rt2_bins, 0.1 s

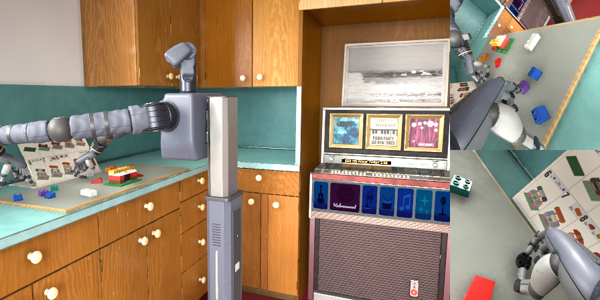R 598 64 26, 0 0 -100, 90 44 0, 15, tips 17 25 107, 17 66 108, 7 45 63, -10 42 56, -22 41 51. L 574 439 71, 11 -6 -99, 46 89 0, 71, tips 15 13 123, 15 -104 124, 6 -44 75, -10 -40 66, -22 -39 59. Base. Camera -809 1490 413, 42 -90 -13, -91 -42 -1

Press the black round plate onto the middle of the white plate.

0 123 127 137 128 128 135 253 128 128 128 128 128 128 128 128 128 128 128 128 128 128 128 128 128 128 128 128 128 67 128 128 128 128 128 128 128 128 128 128 128 128 128 128 128 128 128 128
